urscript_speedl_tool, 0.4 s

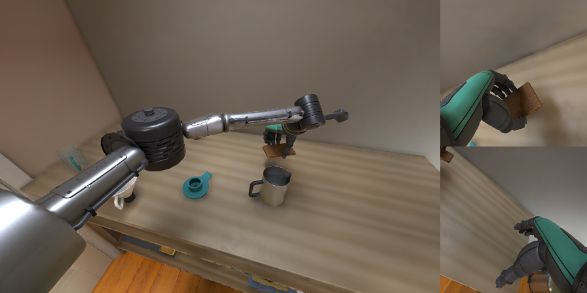R 498 248 92, 0 100 0, 26 0 96, 96, tips 15 -12 123, 21 106 124, 4 106 125, -13 107 122, -28 104 102. L 199 374 432, 0 100 0, 10 0 -99, 53, tips 16 -12 125, 21 -80 125, 4 -80 125, -13 -80 122, -27 -76 109. Base. Head 15 33. Camera 479, -2 64 77, 100 4 0

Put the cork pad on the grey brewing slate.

speedl(in_tool([0.000, 0.000, 0.000, 0.00, 0.00, 0.00]), a=5) # right
rq_move(0) # right
set_thumb([0.000, 0.000, 0.000]) # right
set_index([0.000, 0.000, 0.000]) # right
set_middle([0.000, 0.000, 0.000]) # right
set_ring([0.000, 0.000, 0.000]) # right
set_little([0.000, 0.000, 0.000]) # right
speedl(in_tool([-0.002, -0.001, -0.006, 0.00, 0.00, 0.00]), a=5) # left
rq_move(153) # left
set_thumb([0.000, 0.000, 0.000]) # left
set_index([0.000, 0.000, 0.000]) # left
set_middle([0.000, 0.000, 0.000]) # left
set_ring([0.000, 0.000, 0.000]) # left
set_little([0.000, 0.000, 0.000]) # left
set_base([0.000, 0.003, 0.001])
set_head([0.00, 0.00])
